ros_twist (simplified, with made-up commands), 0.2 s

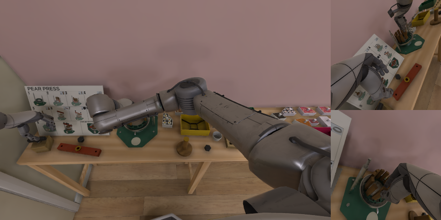R 654 47 1010, 5 -6 -100, 71 -70 8, 0, tips 17 39 134, 17 60 135, 7 48 68, -12 47 60. L 606 402 1057, 0 0 -100, -72 70 0, 48, tips 13 -18 134, 24 -83 136, 6 -83 135, -11 -84 131. Base. Head -15 48. Camera 133 -16 1599, 64 -18 -75, -26 -97 0

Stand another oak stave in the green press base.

right_twist: {linear: {x: -0.002, y: 0.003, z: -0.013}, angular: {x: 0.00, y: 0.00, z: 0.00}}
right_gripper: {position: 0.000}
right_thumb: {thumb_x: 0.000, thumb_y: 0.000, thumb_z: 0.000}
right_index: {index_x: 0.000, index_y: 0.000, index_z: 0.000}
right_middle: {middle_x: 0.000, middle_y: 0.000, middle_z: 0.000}
right_ring: {ring_x: 0.000, ring_y: 0.000, ring_z: 0.000}
left_twist: {linear: {x: 0.000, y: -0.003, z: 0.001}, angular: {x: 0.00, y: 0.00, z: 0.00}}
left_gripper: {position: 0.048}
left_thumb: {thumb_x: 0.000, thumb_y: 0.000, thumb_z: 0.000}
left_index: {index_x: 0.000, index_y: 0.000, index_z: 0.000}
left_middle: {middle_x: 0.000, middle_y: 0.000, middle_z: 0.000}
left_ring: {ring_x: 0.000, ring_y: 0.000, ring_z: 0.000}
cmd_vel: {linear: {x: 0.000, y: 0.000}, angular: {z: 0.00}}
head: {pan: 0.00, tilt: 0.00}
